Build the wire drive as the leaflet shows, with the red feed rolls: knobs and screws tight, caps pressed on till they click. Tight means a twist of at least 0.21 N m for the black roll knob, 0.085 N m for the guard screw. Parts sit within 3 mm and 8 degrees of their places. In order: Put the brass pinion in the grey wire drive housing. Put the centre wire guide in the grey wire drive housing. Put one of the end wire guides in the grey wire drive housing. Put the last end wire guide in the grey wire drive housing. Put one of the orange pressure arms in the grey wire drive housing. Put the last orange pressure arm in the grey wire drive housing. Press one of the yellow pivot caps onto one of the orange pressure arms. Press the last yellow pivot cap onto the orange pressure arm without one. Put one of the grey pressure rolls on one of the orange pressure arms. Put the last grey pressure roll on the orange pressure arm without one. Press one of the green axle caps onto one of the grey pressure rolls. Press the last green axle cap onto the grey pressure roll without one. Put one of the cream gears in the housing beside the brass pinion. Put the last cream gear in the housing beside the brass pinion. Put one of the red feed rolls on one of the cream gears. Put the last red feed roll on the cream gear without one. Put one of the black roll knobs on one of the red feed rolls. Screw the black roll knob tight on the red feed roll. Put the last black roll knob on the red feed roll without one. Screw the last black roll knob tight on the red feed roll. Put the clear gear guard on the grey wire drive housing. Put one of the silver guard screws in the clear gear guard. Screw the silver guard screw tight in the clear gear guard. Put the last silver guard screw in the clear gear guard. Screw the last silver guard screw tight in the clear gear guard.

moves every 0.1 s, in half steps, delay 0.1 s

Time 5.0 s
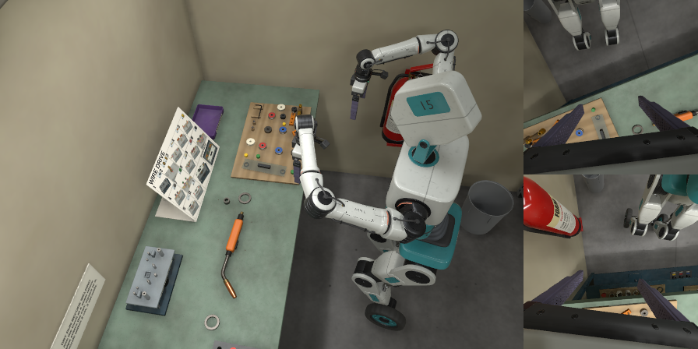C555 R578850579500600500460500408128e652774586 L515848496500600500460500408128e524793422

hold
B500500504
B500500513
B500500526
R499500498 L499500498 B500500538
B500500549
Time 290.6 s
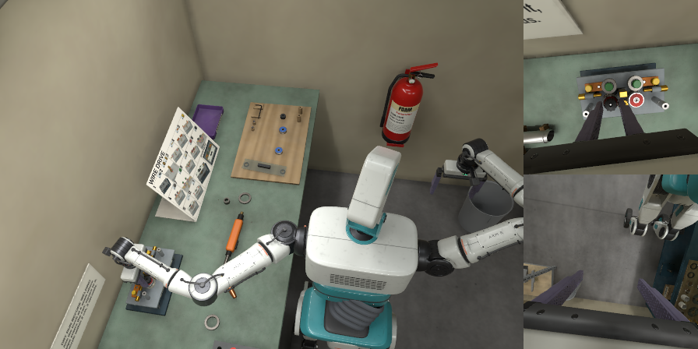C555 R651850463500600500401500517128e677774393 L364875392500600500511500599042e432816361

L500500500
L500500500500492500500
L500500500500452500500
L500498500500412500500
L500498500500394500500
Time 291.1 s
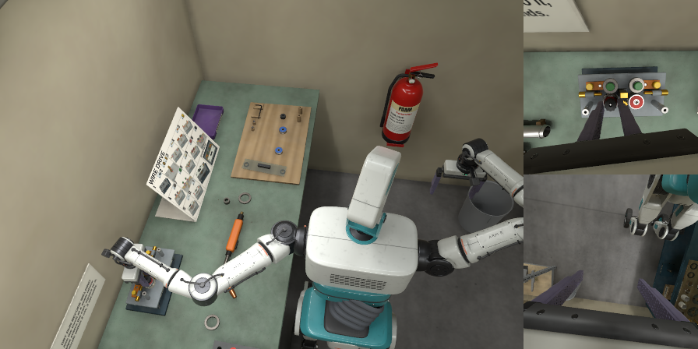C555 R651850463500600500401500517128e677774393 L364875392500600500486500599033e432815361

L500498500500390500500
L500500500500390500500
L500500500502390499500
L500500500502390499500
L500500500499390498500
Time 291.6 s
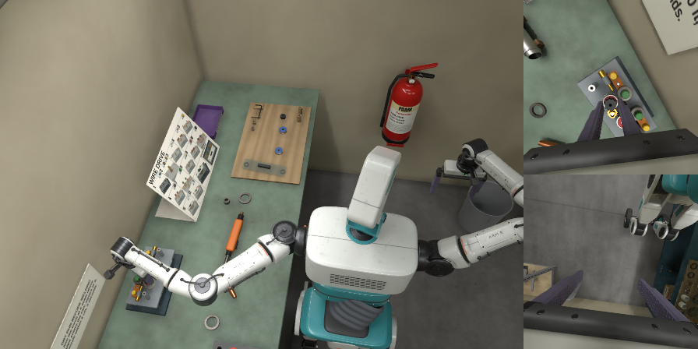C555 R651850463500600500401500517128e677774393 L364874392500600501407500536033e432816360

L500500500499392498500
L500500500500392500500e500490500
L502500499500390500500
L502500499500390500500
L500500500500390500500
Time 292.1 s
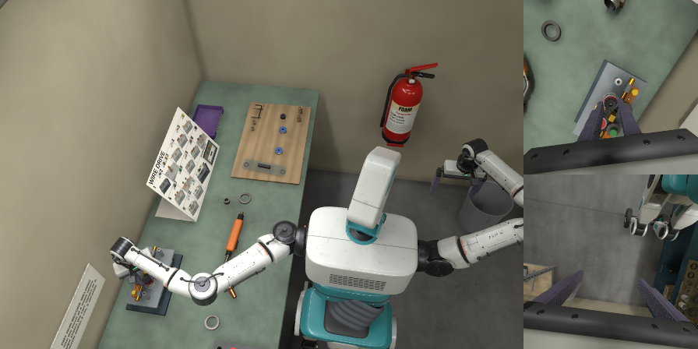C555 R651850463500600500401500517128e676774393 L364874392500600500423500436033e432814360

L500500500500390500500
L500500500500390500500
L500500500502390499500
L500500500502390499500
L500500500500390500500
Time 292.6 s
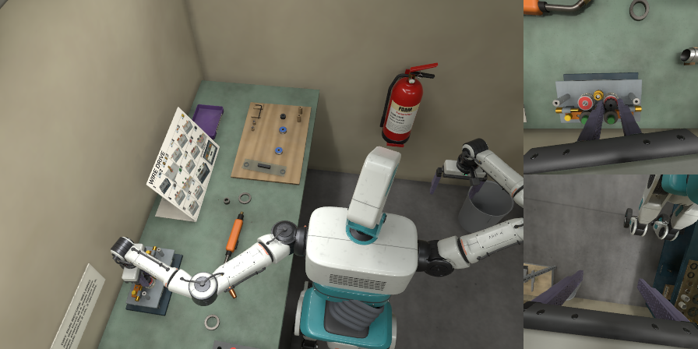C555 R651850463500600500401500517128e676774393 L364874392500600500518501402033e432814360

L500500500499392498500
L500500500500392500500
L500502500500390500500
L500500500500390500500
L500500500500390500500
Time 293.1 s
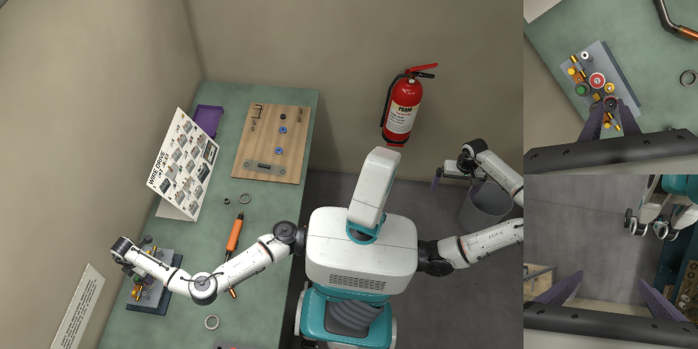C555 R651850463500600500401500517128e676774393 L364875392500600500595500468033e432813361

L500500500500398500500
L500500500500438500500
L500500500500480500500
hold
hold
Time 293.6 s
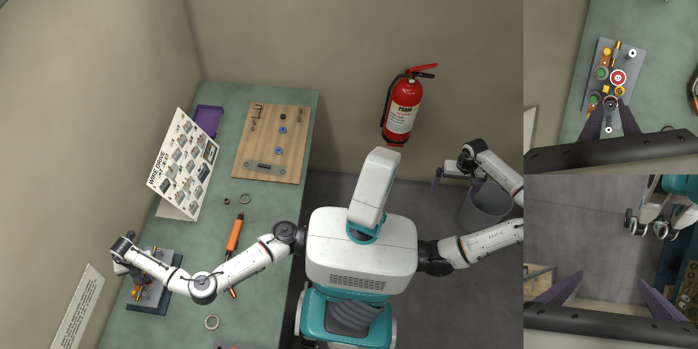C555 R651850463500600500401500517128e676774393 L364875392500600500596500527033e432813361

L500500500500500500467
hold
hold
hold
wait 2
L500500500500526500500
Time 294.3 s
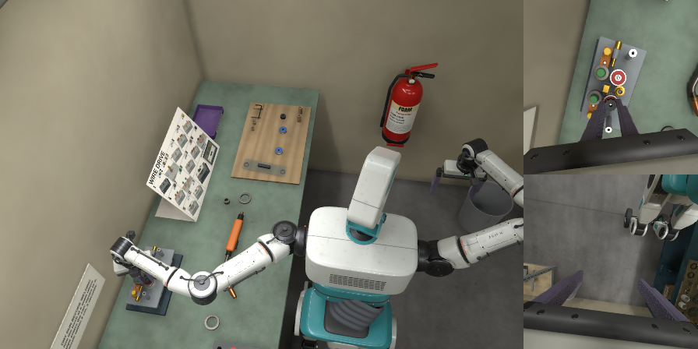C555 R651850463500600500401500517128e676774393 L364875392500600500596500527027e432813361

L500500500500570500500
L500500500502600499500
L500500500502608499500
L500500500500610500500
L500500500500610500500
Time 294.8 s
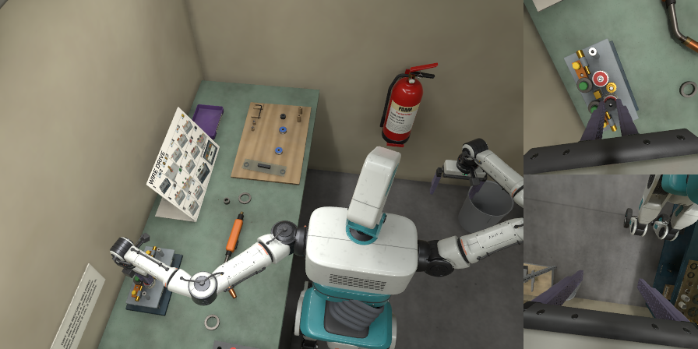C555 R651850463500600500401500517128e676774393 L364875392500600500582500442027e432814361

L500500500500610500500
L500500500501610502500
L500500500501610502500
L500500500500610500500
L500500500500610500500
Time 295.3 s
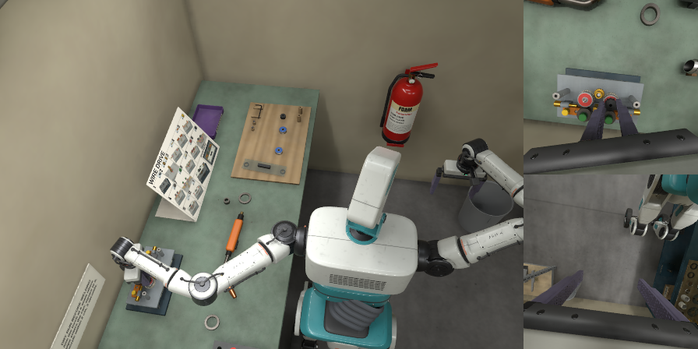C555 R651850463500600500401500517128e676774393 L364875392500600500479500402026e432814361

L500500500500610500500
L500500500500610500500
L500500500500610500500
L500500500500610500500
L500498500500610500500
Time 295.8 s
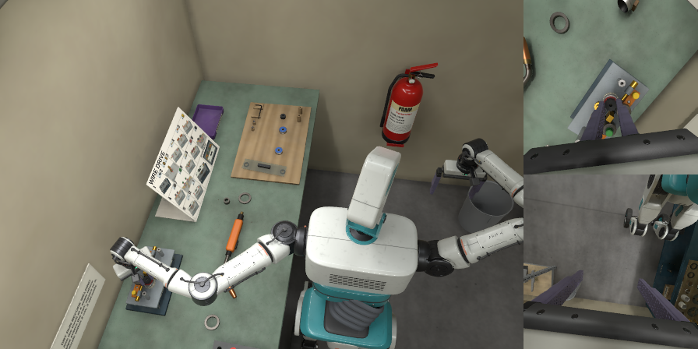C555 R651850463500600500401500517128e676774393 L364875392500600500408500461026e432815361

L500498500500610500500
L500498500500610500500
L501498502500610500500
L501498502500610500500
L500498500500612500500
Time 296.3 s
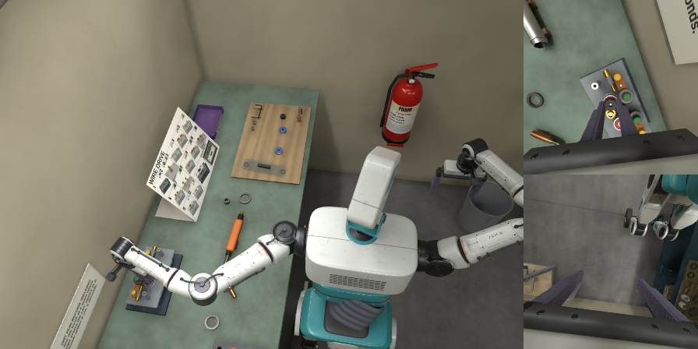C555 R651850463500600500401500517128e676774393 L364875392500600500420500560027e432815361

L500498500502614499500
L501500502502614499500
L500500500501612502500
L500500500501586502500
L500500500500544500500
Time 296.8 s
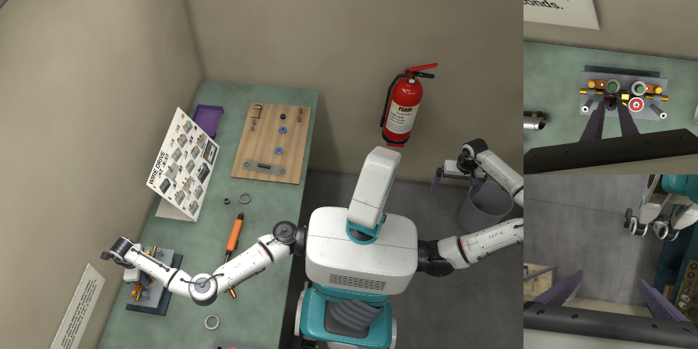C555 R651850463500600500401500517128e676774393 L364875392500600500506500600027e432816361

hold
hold
L500500500500500500514
L500500500500500500507
hold
hold
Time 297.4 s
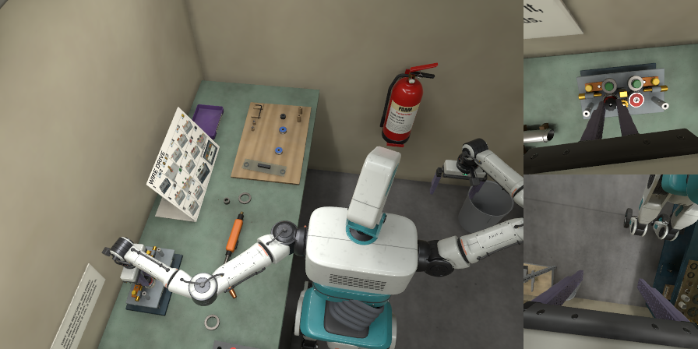C555 R651850463500600500401500517128e676774393 L364875392500600500511500599037e432816361

hold
hold
L500498500500494500500
L500492500500456500500
L500486500500416500500
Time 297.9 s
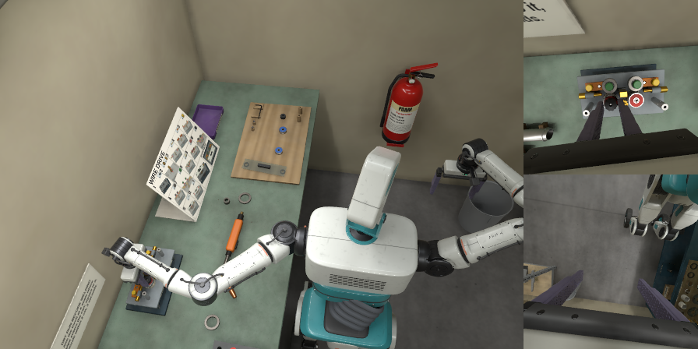C555 R651850463500600500401500517128e676774393 L364874392500600500496500600034e432815361

L500490500500400500500
L500498500500398500500
L500500500500396500500
L500500500500404500500
L500500500500442500500
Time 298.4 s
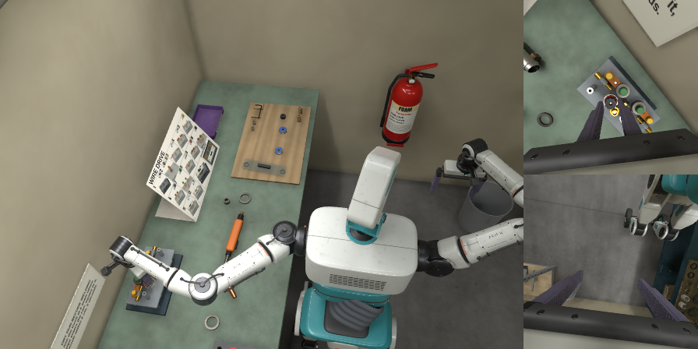C555 R651850463500600500401500517128e676774393 L364873392500600500413500550034e432815361

L500500500500480500500
hold
hold
L500500500500502500467
hold
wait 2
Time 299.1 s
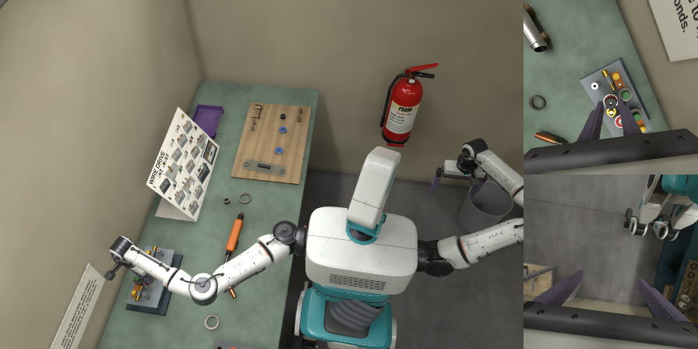C555 R651850463500600500401500517128e676774393 L364873392500600500412500547034e432815361

hold
hold
hold
L500508500
L500518500
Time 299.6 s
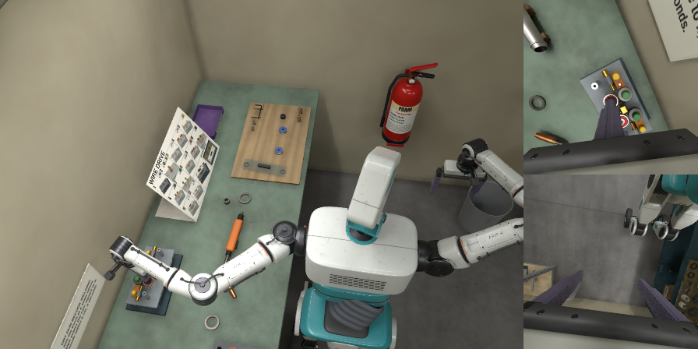C555 R651850463500600500401500517128e676774393 L364873392500600500412500547000e432815361

L500526500
L500534500e501506497
L500536500
hold
hold
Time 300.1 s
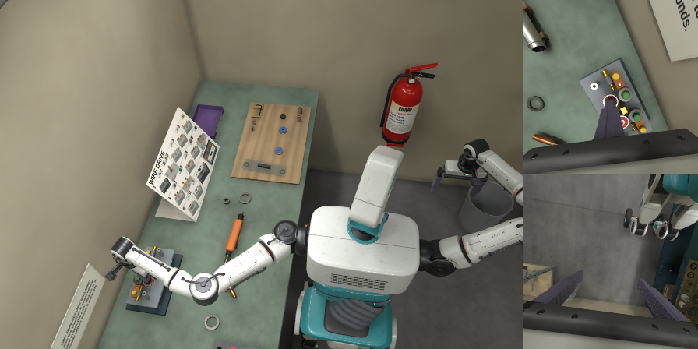C555 R652851463500600500401500517128e677773393 L364874392499600501412499547000e432815361

hold
L500536500498516496500
L500536500500536496500
L500536500500566496500
L499536498499586498500
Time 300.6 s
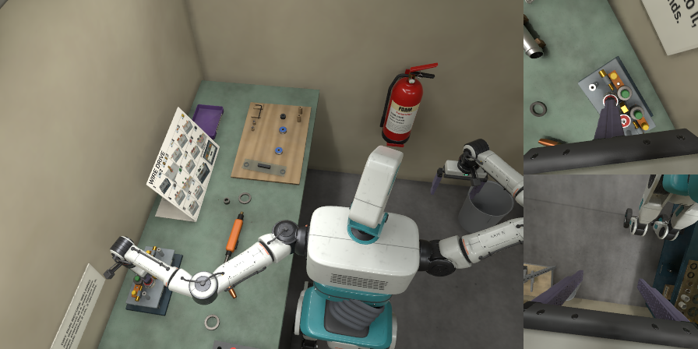C555 R652851463499600500401499517128e677773393 L365874392500600500428500569000e432815361

L496536500499560498500
L498536501501522497500
hold
L497536499499504498500
hold
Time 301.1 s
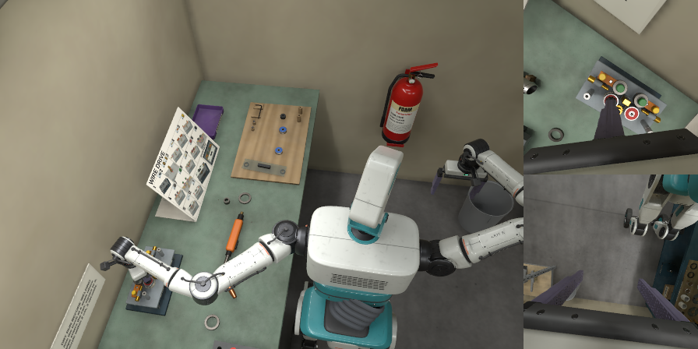C555 R652851463500600500401500517128e677773393 L365874392500600500448500585000e432815361

L497536499501506497500
L496536500501520497500
L496536500499538498500
L494536501501568497500
L496536500501586497500
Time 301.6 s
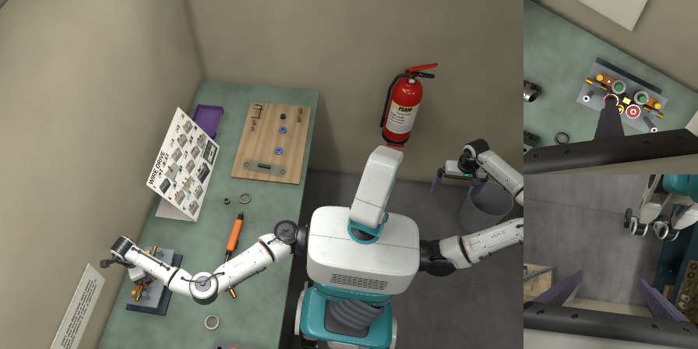C555 R652851463500600500401500517128e677773393 L365874392500600500467500594000e432815361

L496536500500560500500
L495536503501524497500
hold
hold
L496524502500502500500
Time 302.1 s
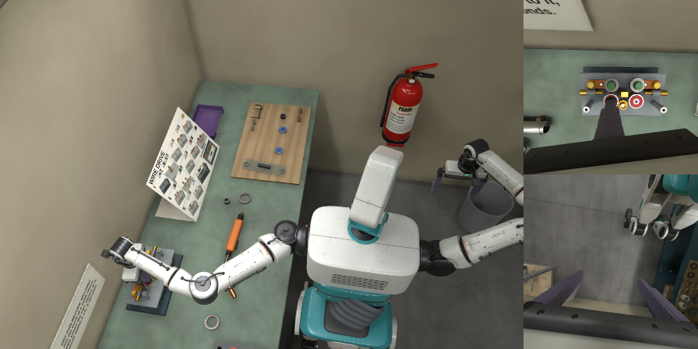C555 R652851463500600500401499517128e677773393 L365874392500600500500500600000e432815361

L497512504
L497502504
L497494504
L498492501
hold
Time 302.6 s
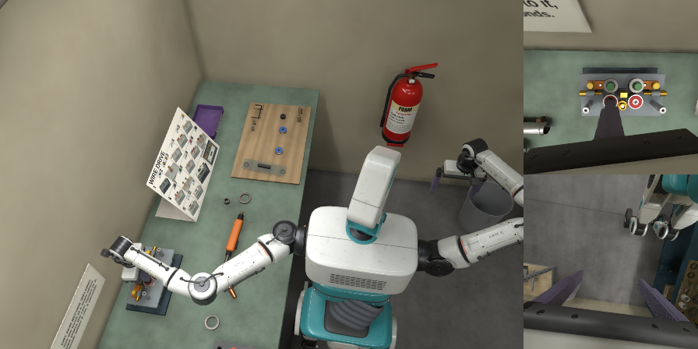C555 R651850463500600500401500517128e677773393 L364873392500600500501500600000e432814361

hold
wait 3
L502502499
hold
hold
hold
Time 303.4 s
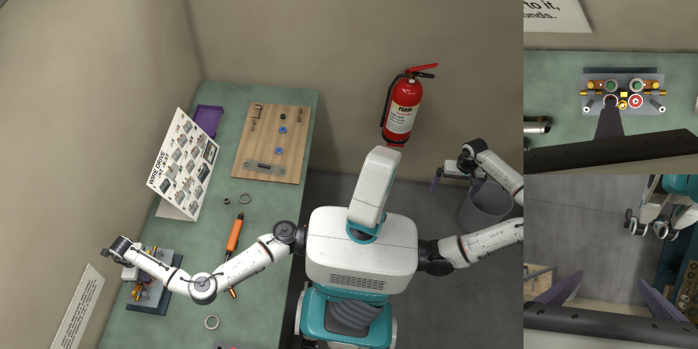C555 R651850463500600500401500517128e677773393 L364873392500600500501500600000e432814361

L500502500500500500533
hold
hold
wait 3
L499502498
L499506498
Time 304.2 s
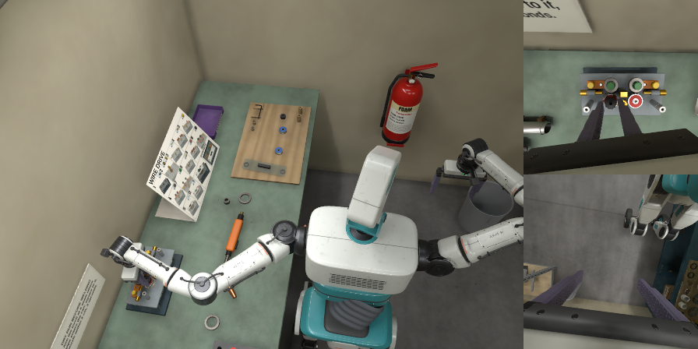C555 R651850463500600500401500517128e677773393 L364873392500600500501500600033e432814361

L500508500
L498510501
L498508501
hold
hold
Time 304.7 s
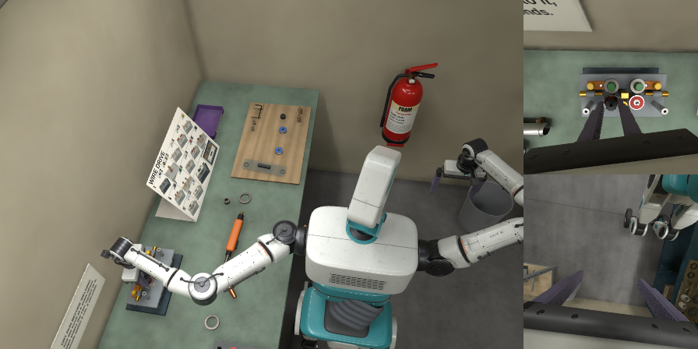C555 R651850463500600500401500517128e677773393 L364875392500600500501500600033e432815361

hold
hold
L500500500500500500467
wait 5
L502500499500504500500
L502500499500526500500
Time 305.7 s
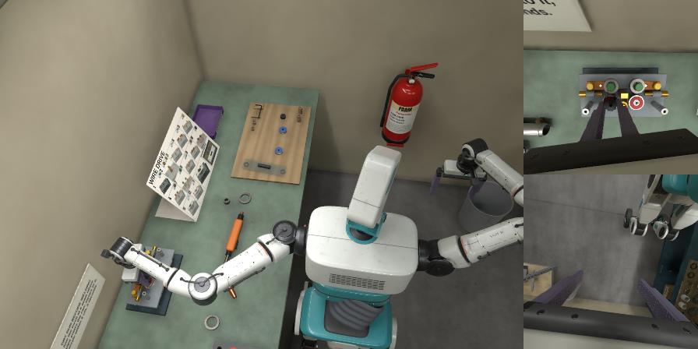C555 R651850463500600500401500517128e677773393 L364875392500600500501500600027e432815361

L499500498500550500500
L501500497500554500500e504482498
L501500497500536500500e507470496
hold
hold
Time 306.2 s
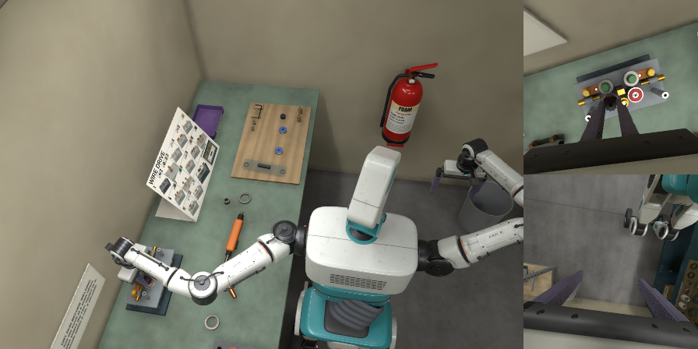C555 R651850463500600500401500517128e677773393 L364875392500600501534499594027e433811360

L501500497
hold
L501500497500502500515
L501500497500502500507
hold
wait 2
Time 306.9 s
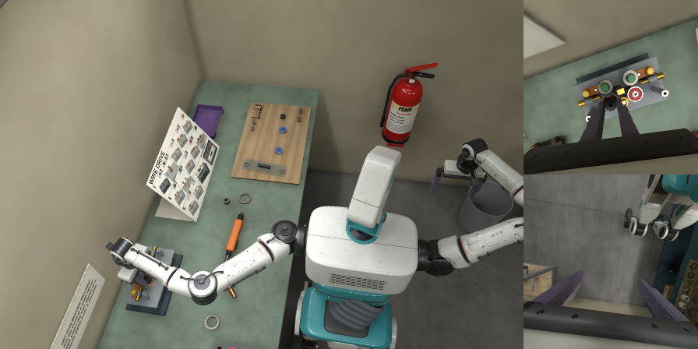C555 R651850463500600500401500517128e677773393 L364875392500600500535500594042e433811360

hold
L500500500500488500500
L500498500500448500500
L500498500500410500500
L500500500500398500500
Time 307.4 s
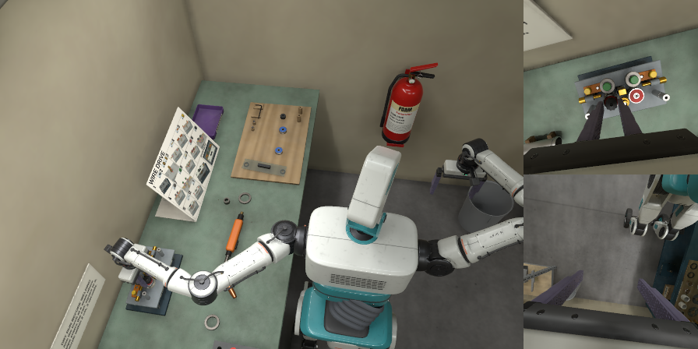C555 R651850463500600500401500517128e677773393 L364874392500600500508500600034e433811360

L500500500500396500500e501488502
L500500500500396500500
L500500500500396500500
L500500500499396498500
L500500500501398497500
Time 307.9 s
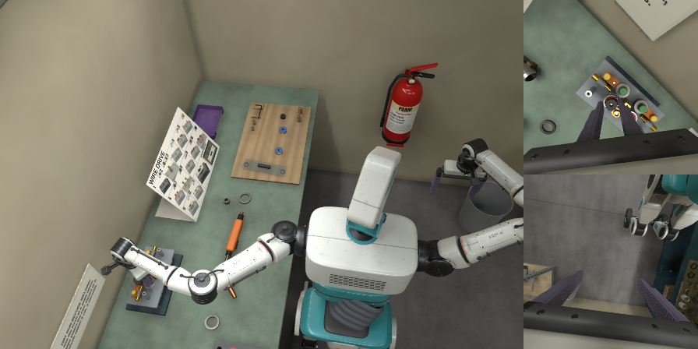C555 R651850463500600500401500517128e676774393 L364874392500600500420500560034e433809361

L500500500500398500500
L500500500500410500500
L500500500500450500500
L499500498500484500500
L500500500
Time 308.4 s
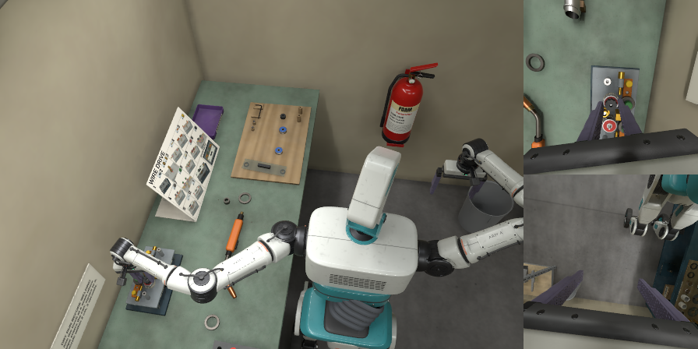C555 R651850463500600500401500517128e676774393 L364874392500600500400500492034e433808361

hold
L500500500500502500467
L500500500
hold
hold
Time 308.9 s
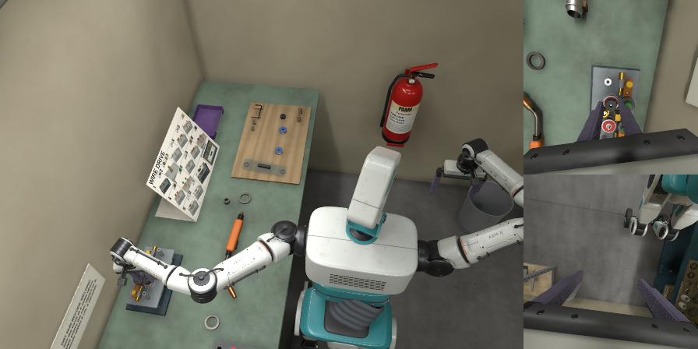C555 R651850463500600500401500517128e676774393 L364874392500600500400500492027e433808361

hold
hold
L500500500500514500500
L500500500500558500500e500500500
L500500500500600500500
L501500502500612500500
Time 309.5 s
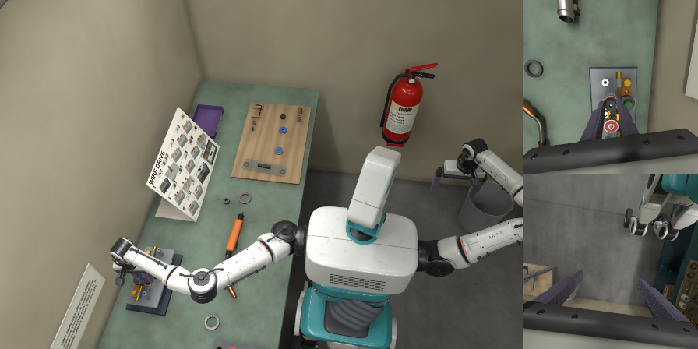C555 R651850463500600500401500517128e676774393 L364874391500600500402500522027e433808361

L503500501500616500500
L503500501500616500500
L504500498500614500500
L504500498500616500500
L503500496500602500500
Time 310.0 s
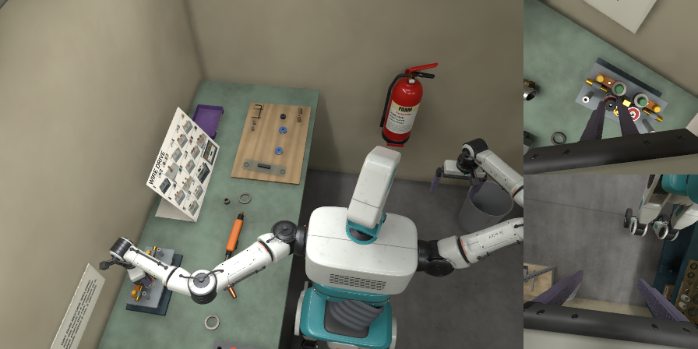C555 R651850463500600500401500517128e677774393 L364874392500600501473500596027e433811361

L501500497500560500500
hold
hold
L501500497498500501515
L501500497498500501513
